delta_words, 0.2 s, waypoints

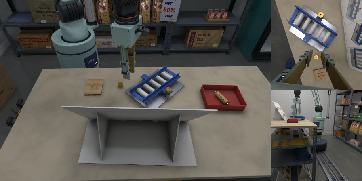R -29 535 658, 1 100 -1, -35 0 -94, 40. Base. Camera 1495, 0 71 70, 100 -1 0

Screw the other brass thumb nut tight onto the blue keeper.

R left 28 down 7 away 9 ccw 16 tipleft 1 B500500500
